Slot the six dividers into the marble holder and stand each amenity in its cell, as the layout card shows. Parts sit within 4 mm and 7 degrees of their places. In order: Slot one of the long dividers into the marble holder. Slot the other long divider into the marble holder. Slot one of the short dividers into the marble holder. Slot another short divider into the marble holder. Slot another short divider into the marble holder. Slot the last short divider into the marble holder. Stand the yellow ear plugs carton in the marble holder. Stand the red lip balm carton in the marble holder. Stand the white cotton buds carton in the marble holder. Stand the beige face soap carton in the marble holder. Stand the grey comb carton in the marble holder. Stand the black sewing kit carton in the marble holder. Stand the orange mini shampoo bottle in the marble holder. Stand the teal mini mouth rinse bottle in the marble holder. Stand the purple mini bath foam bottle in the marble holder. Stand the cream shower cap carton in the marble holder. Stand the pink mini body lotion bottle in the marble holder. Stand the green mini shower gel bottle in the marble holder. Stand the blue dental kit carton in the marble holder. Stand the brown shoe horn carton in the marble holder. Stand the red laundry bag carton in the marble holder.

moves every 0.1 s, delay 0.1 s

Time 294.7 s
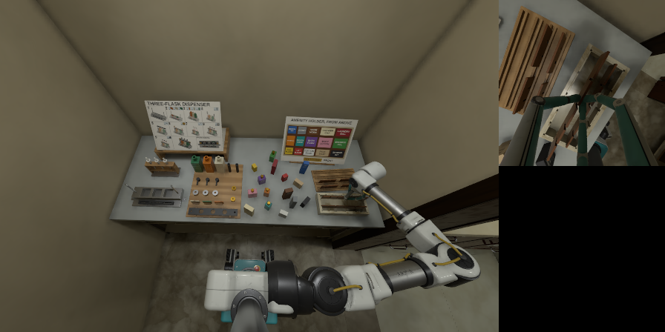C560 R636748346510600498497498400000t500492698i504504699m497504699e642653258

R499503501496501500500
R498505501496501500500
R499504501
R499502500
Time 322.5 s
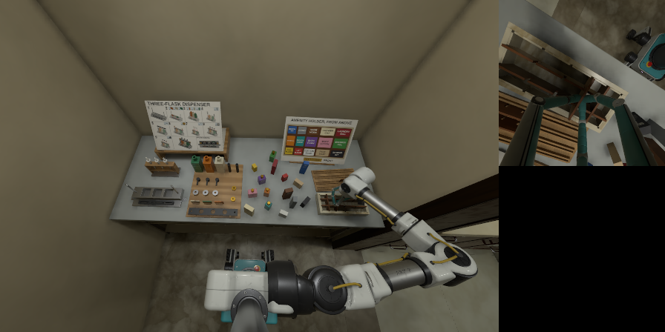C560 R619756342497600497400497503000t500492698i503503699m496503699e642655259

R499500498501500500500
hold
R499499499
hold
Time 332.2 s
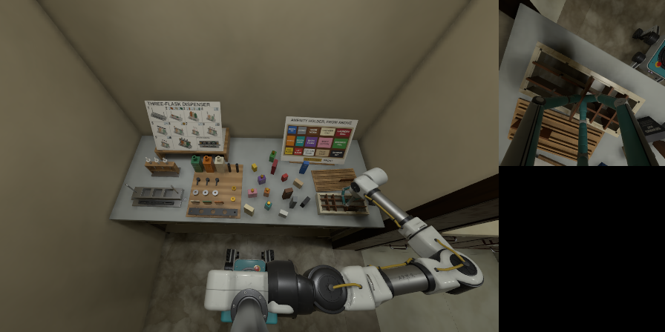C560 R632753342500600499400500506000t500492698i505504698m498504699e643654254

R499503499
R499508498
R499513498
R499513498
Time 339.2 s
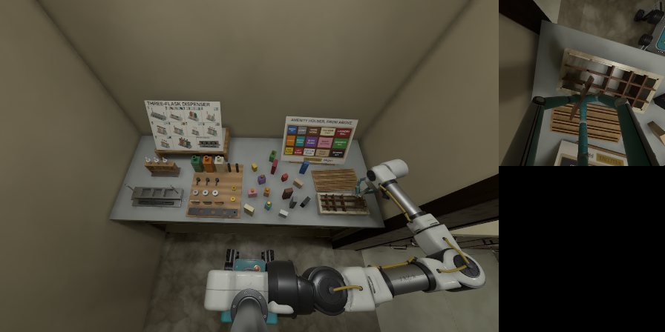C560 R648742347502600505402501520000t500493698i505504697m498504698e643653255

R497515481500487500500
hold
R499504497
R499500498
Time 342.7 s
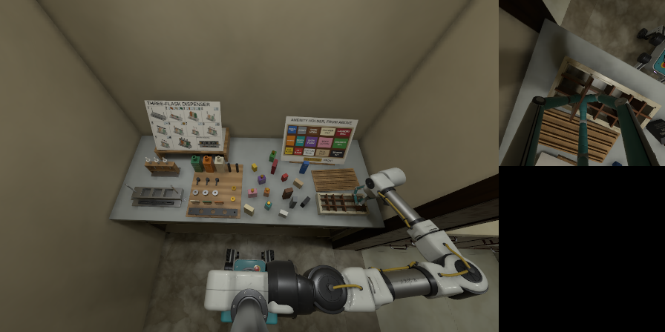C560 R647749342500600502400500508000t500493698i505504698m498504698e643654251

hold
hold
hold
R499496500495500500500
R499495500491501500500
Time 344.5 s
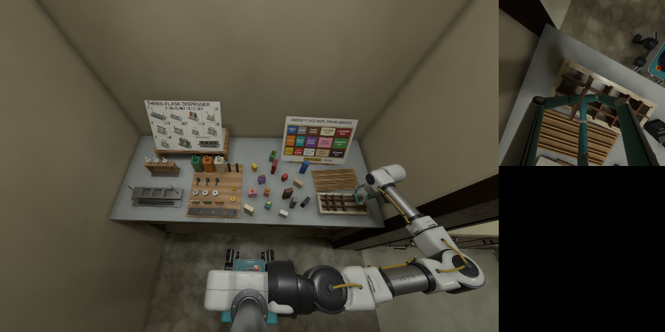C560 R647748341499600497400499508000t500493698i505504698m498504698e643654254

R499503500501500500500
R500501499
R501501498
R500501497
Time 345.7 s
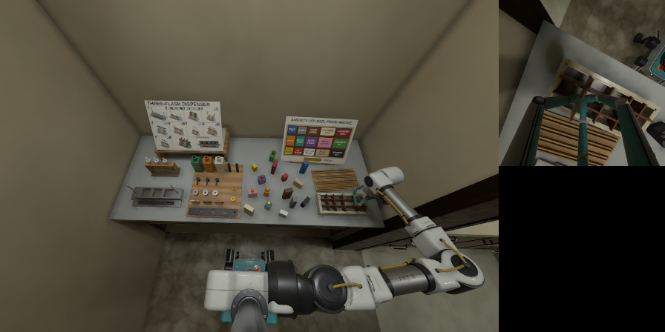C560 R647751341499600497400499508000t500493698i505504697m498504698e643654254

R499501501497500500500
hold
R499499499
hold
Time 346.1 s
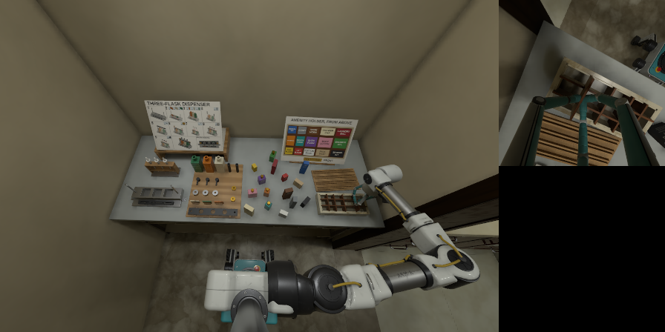C560 R647752342499600493400499508000t500493698i505504697m498504698e642655257

hold
R499504498503499500500
R499509497505498499500
R499513497
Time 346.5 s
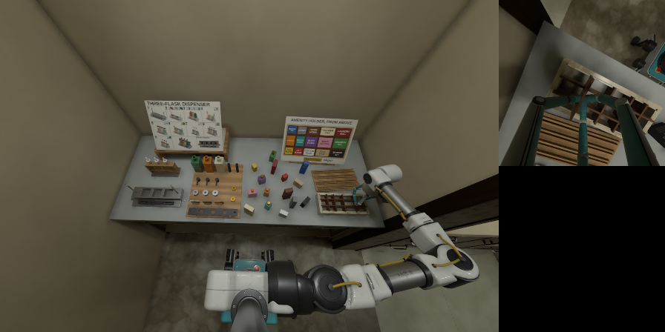C560 R647753342499600494400499508000t500493698i505504697m498504698e642655257

R499513498
R499509499501500500500
hold
hold
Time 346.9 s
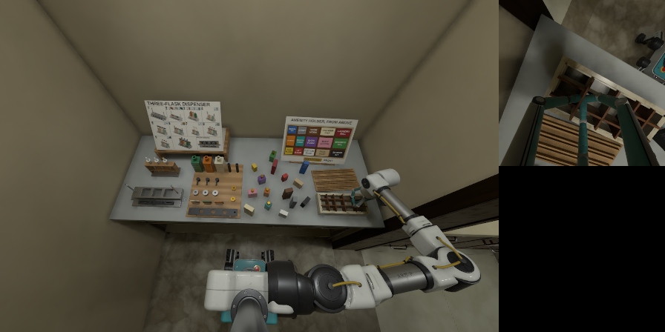C560 R648757342500600497400500506000t500493698i505504698m498504698e643655256

hold
Rt500521491i476485487m525483486
Rt500507497i491495496m509494496
Rt500499500i501500500m499500500
Rt500499500i501500500m499500500
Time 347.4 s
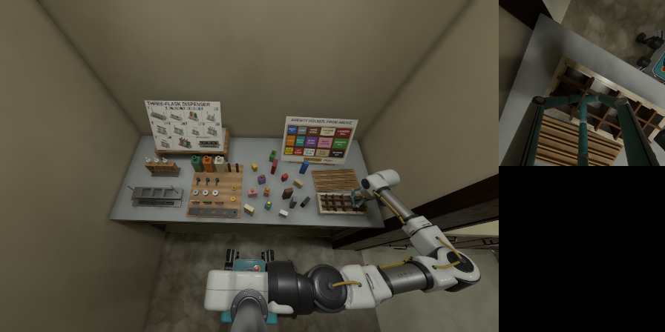C560 R648758342499600497400499507001t500492698i506505698m498505698e643655256

Rt500499500i501500500m498500500
Rt500498500i501500500m497501500
Rt500494500i504502500m492503500
Rt500489501i509504501m483506501
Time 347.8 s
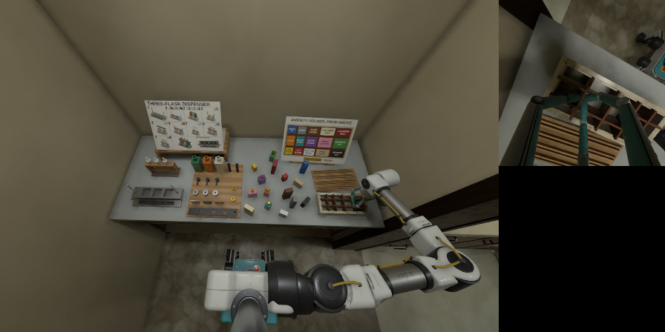C560 R648758342499600497400499506005t500489698i508506698m497506698e643655256

Rt500492501i511505501m480506502
Ri513505502m478506503
Rt500499500i515505503m476506504
Ri517505504m474506506
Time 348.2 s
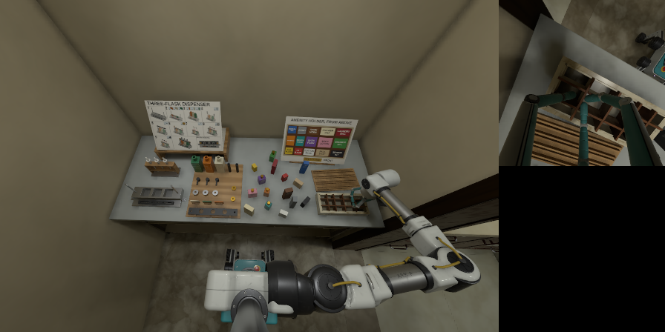C560 R648758341499600497400500506016t500479699i508508696m494509695e642655256

Ri520505504m471507506
R498496501i522506505m469507507
R498492501i525506505m466507507
R496481502i527506505m464508507
R491468504i530506506m462508507
R475453512501503500500i532506506m460508506
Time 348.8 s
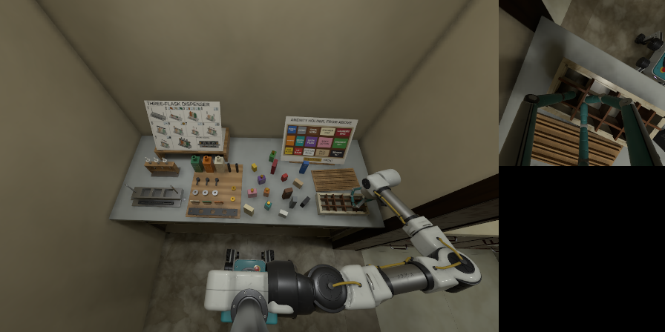C560 R647755341499600497400500507023t500479699i514511698m488510697e642655255

R457453517500508500500i508502501m488503501e500493511
R441458526500517500500i487497498m518496498e497492523
R430468530500526499500i483496497m524494497
R424479533500534499500i487497498m517496498
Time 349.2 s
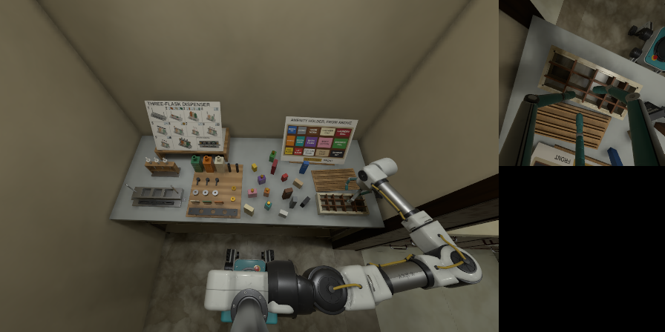C560 R634741348499600498402500518044t500479699i527513701m469514701e642653257

R422488533500539499500m508498499
R421493534500543499500e485497553
R420497534500546499500
R420498534500548499500
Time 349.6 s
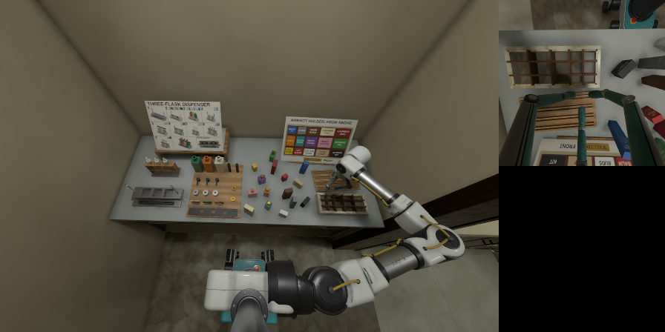C560 R608738359500600498419501559030t500479699i519511700m481511700e639652272

R419499534500550500500
R419498534501552500500
R420499534501552500500
R420499534501552499500e459501557
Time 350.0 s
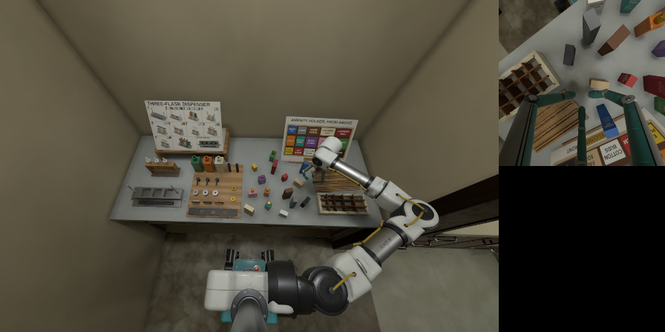C560 R582737371500600498464502593030t500479699i519511700m481511700e630652292

R420499534501552499500e455500555
R420498534501551499500e450500554
R420498534501550500500e447503550
R420499534502548500500e443504547
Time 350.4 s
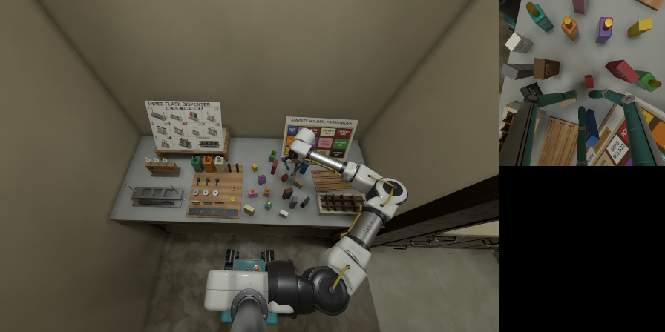C560 R556737383501600498522502598030t500479699i519511700m481511700e615652311

R420500534502546500500e438505544
R420505533502543500500e435507540
R421510533501539500500e430511536
R426521530501532500500e430516530
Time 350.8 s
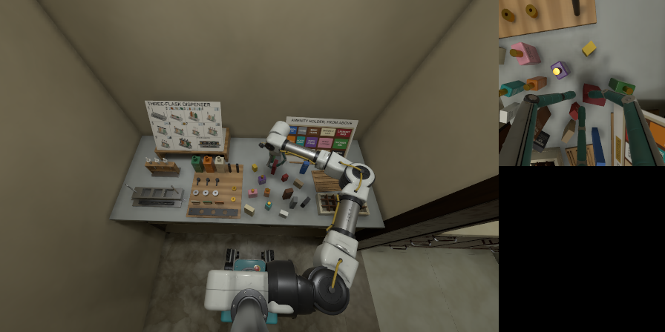C560 R530738394500600499568501573030t500479699i519511700m481511700e595653327

R435529527501524500500
R454533518502515500500
R474532510
R490521504
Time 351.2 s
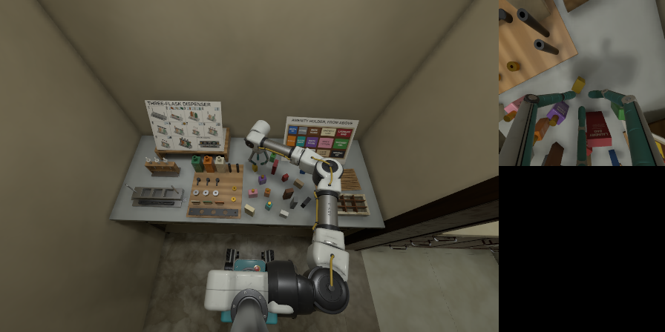C560 R511748402500600499585500553030t500479699i519511700m481511700e573659335

R497511500
hold
hold
hold
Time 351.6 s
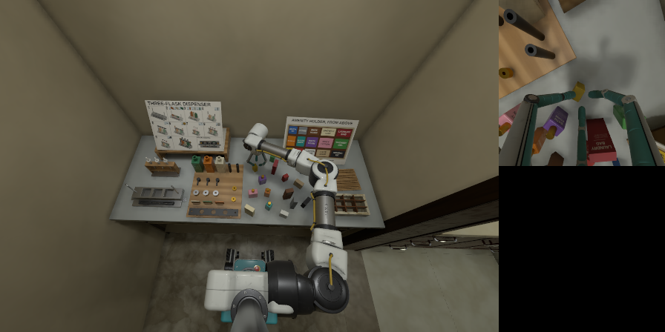C560 R510752403500600500586500552030t500479699i519511700m481511700e570662336

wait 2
Rt500488500i499499500m501499500
hold
Ri499499500
hold
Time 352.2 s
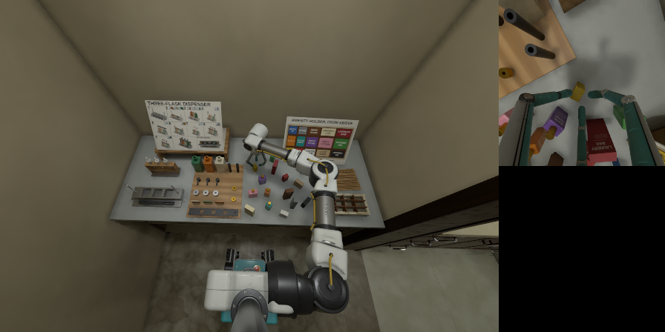C560 R510752403500600500585500552036t500469699i518510699m482510700e570662336

hold
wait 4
R499506499500501500500
R499513498
R499516498
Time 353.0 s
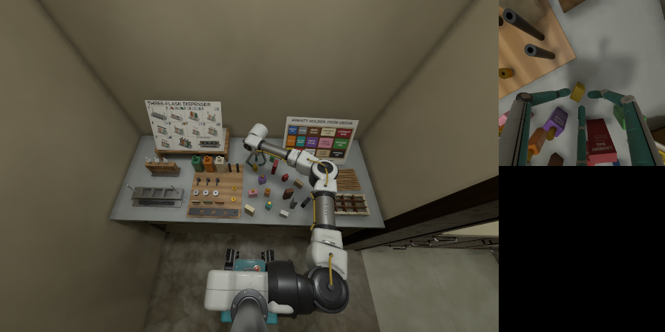C560 R510753403500600500586500552036t500467699i517510699m482510700e570662336

R499514498500501500500
hold
hold
hold
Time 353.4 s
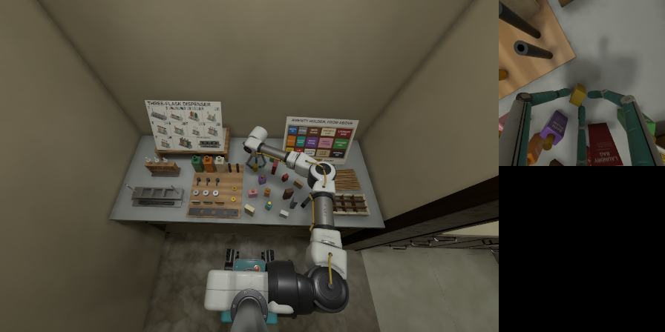C560 R509758403500600499586501551036t500467699i517510699m482510700e569665335

hold
Rt500509500i491495500m510495500
Rm509495500
Ri491495500m510495500
Rt500504500i491494499m508495499
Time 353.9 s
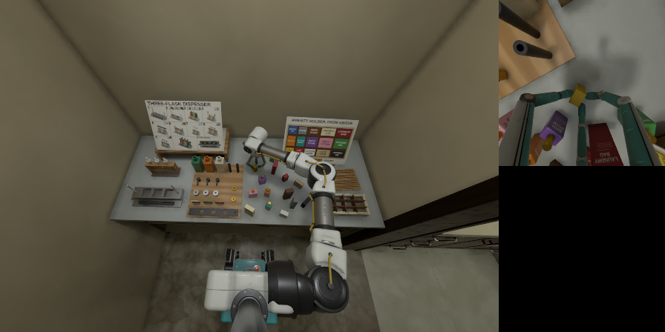C560 R509758403500600500586500551022t500473700i511507700m489507700e570666335

Rt500506500i491493499m510492498
Rt500508499i491491498m511490497
Rt500511498i491491497m510490496
R499500499t500514496i492490495m509490494
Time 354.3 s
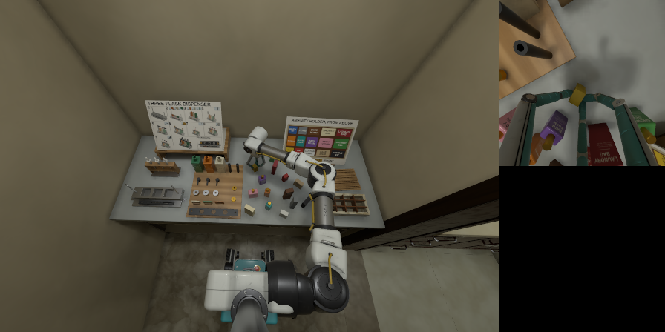C560 R510758403500600500586500551015t500472701i506504701m495504701e570666336

Rt500516495i494491495m505491495
hold
hold
hold
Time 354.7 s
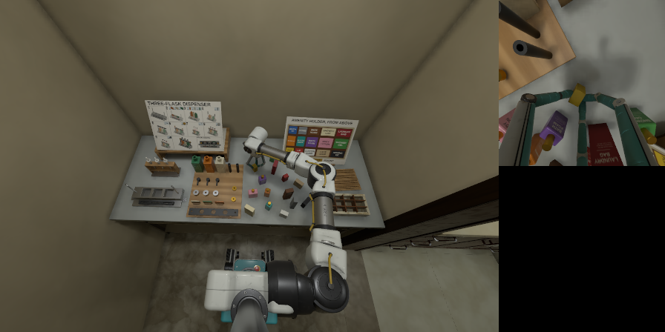C560 R510758403500600500586501551014t500473700i505504700m495504700e569666335

R500487499
R502474497e507485500
R511456492e520474498
R522445483
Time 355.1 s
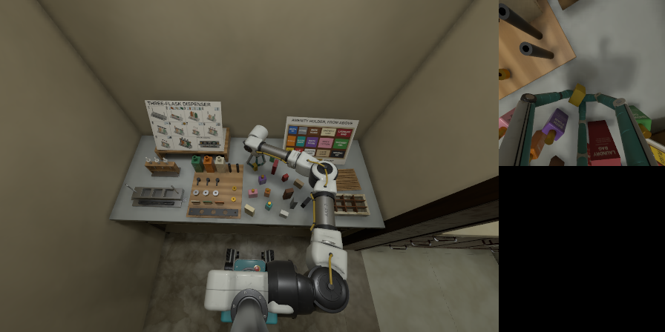C560 R510753403500600500586500551014t500473700i505504700m495504700e571664335

R538444472
R551452462500499500500
R561466455499493500500e571482467
R566477452499487500500e570486461
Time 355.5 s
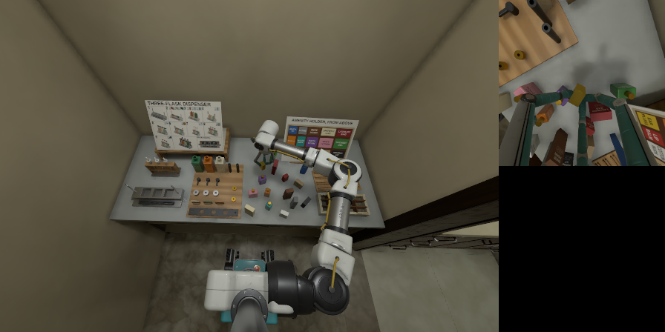C560 R523737394500600501586500551014t500473700i505504700m495504700e587654331

R569487450498480500500e568492455
R570493449498476500500e565496450
R570497449498473500500e562499445
R570499449498471500500e557500442
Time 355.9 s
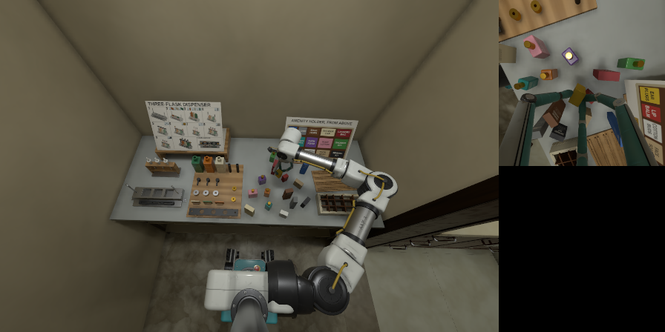C560 R546733378499600500572501569014t500473700i505504700m495504700e610651317

R569499449498470501500e552500438
R569499449498470501500
R569499449498470500500
R569501449498470500500
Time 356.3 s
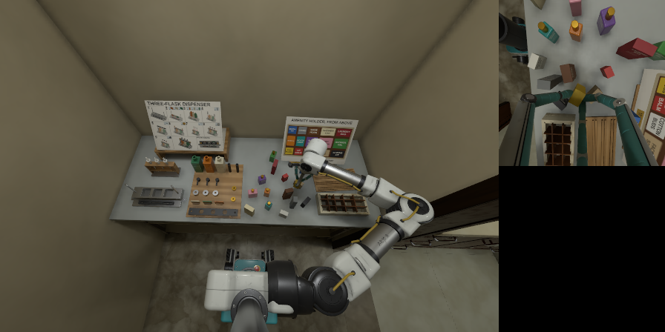C560 R569732362498600498545502589014t500473700i505504700m495504700e628651296

R569504450498472500500
R568507451498475500500
R562515454498480499500
R554521460499485499500
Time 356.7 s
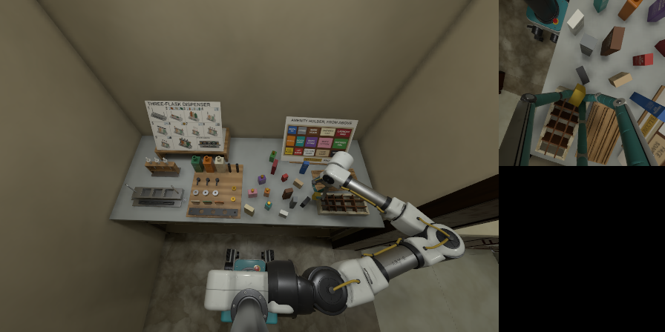C560 R592735346499600497515504599014t500473700i505504700m495504700e639652273

R537524472499491499500
R521522483
R508514493
R501507497
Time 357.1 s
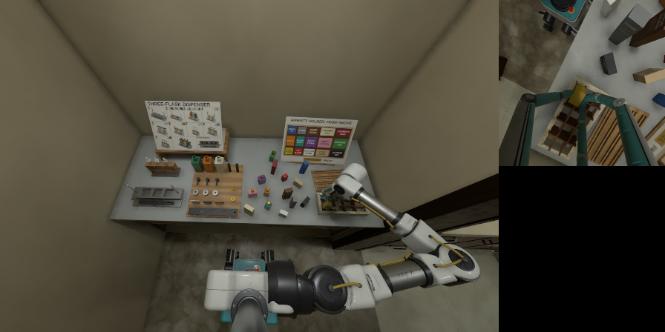C560 R604742337500600495505505600014t500473700i505504700m495504700e642654259

hold
hold
hold
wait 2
R500501498502499500500
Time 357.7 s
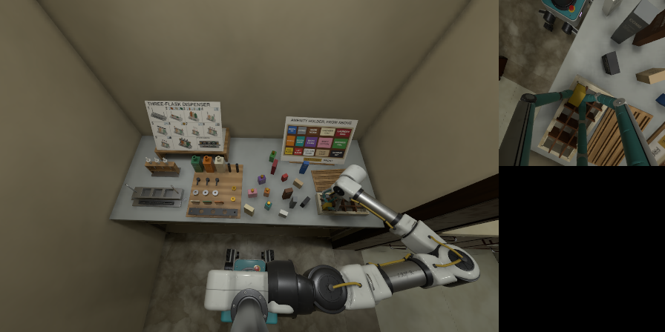C560 R605744337500600495505505600014t500473700i505504700m495504700e642654258

R500504498503498501500
R501506499
R502506500
R502505502
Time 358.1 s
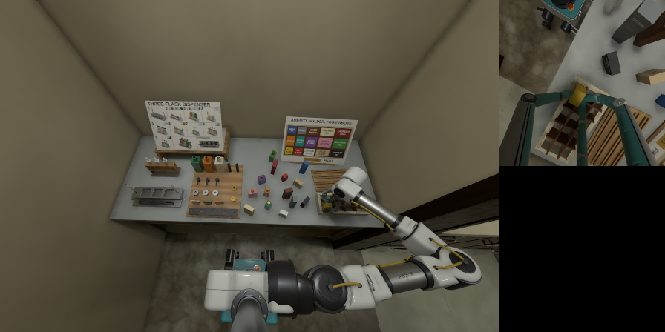C560 R605745337499600498503502600014t500473700i505504700m495504700e643654257

R502505502
R500506501
R499508499
R498512498
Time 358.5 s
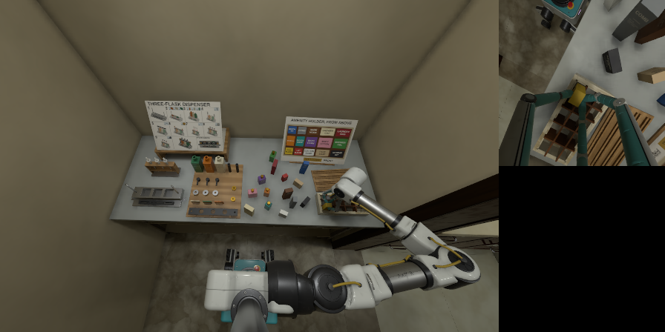C560 R606748337499600498503502600014t500473700i505504700m495504700e643654257

R498515498501500500500
R498516498
R498515498
R498510498
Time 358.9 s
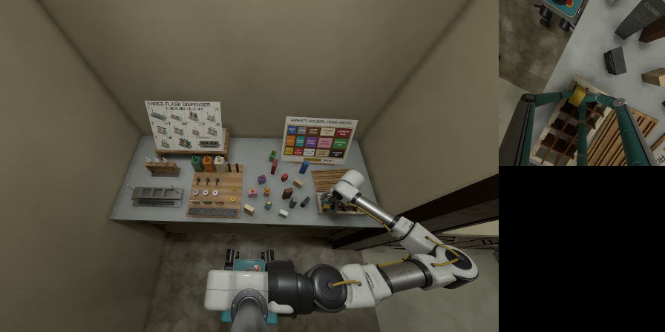C560 R606753337499600498503502600014t500473700i505504700m495504700e642655257

hold
hold
hold
Rt500488500i508505499m492505499
